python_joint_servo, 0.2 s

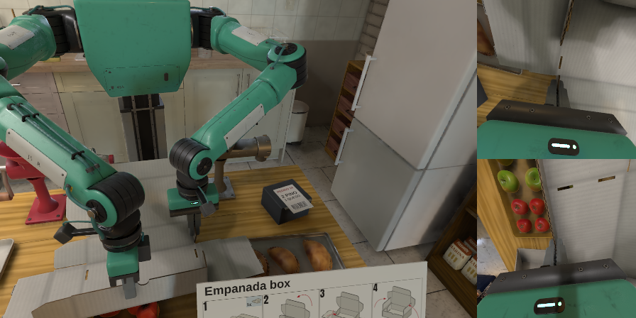R joints 94 15 -116 60 98 -65 -41, 777 -128 160, 16 -3 -99, -98 7 -16, 2. L joints 90 15 -109 79 -88 70 59, 649 31 139, 3 0 -100, -9 -100 0, 2. Torso joints 752. Base. Camera 1157 -93 717, -75 34 -57, 37 93 7
right.servo_j([1.634, 0.262, -2.026, 1.041, 1.711, -1.130, -0.722])
right.gripper.move(0.002)
left.servo_j([1.574, 0.265, -1.904, 1.382, -1.539, 1.229, 1.028])
left.gripper.move(0.002)
torso.move(0.752)
base.move(0.000, 0.000, 0.000)

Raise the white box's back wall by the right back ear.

right.servo_j([1.626, 0.262, -2.015, 1.028, 1.725, -1.142, -0.736])
right.gripper.move(0.000)
left.servo_j([1.542, 0.213, -1.869, 1.221, -1.383, 1.374, 0.880])
left.gripper.move(0.000)
